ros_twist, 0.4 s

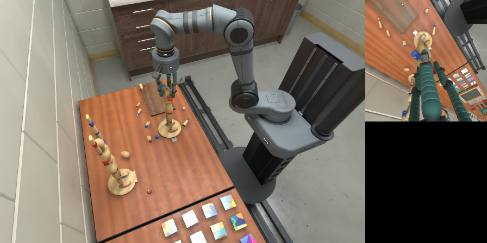R 485 -218 281, 1 0 -100, -100 -1 -1, 45. Base. Camera 668 411 920, -23 -56 -79, -93 37 0

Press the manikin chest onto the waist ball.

twist: {linear: {x: 0.000, y: 0.001, z: -0.019}, angular: {x: 0.00, y: 0.01, z: 0.00}}
gripper: {position: 0.035}
cmd_vel: {linear: {x: 0.000, y: 0.000}, angular: {z: 0.000}}
